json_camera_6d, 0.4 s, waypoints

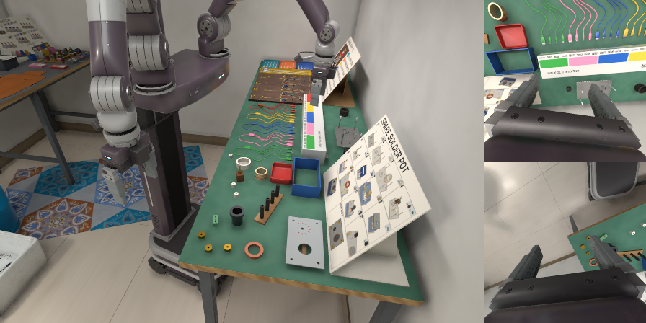R -245 54 685, 0 81 59, 43 -53 73, 94. L 279 -238 1089, 0 81 59, 43 -53 73, 94. Base. Camera 1482, 0 -81 -58
{"right": {"position": [-0.245, 0.054, 0.685], "rotation": [-0.902, -0.255, 0.349, 0.432, -0.529, 0.731], "gripper": 0.094}, "left": {"position": [0.279, -0.238, 1.089], "rotation": [-0.902, -0.256, 0.348, 0.432, -0.528, 0.731], "gripper": 0.094}, "base": [0.000, 0.000, 0.000]}

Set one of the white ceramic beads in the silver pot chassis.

{"right": {"position": [-0.245, 0.053, 0.685], "rotation": [-0.902, -0.254, 0.349, 0.432, -0.527, 0.732], "gripper": 0.094}, "left": {"position": [0.279, -0.239, 1.089], "rotation": [-0.902, -0.254, 0.349, 0.432, -0.527, 0.732], "gripper": 0.094}, "base": [-0.012, 0.055, -0.242]}
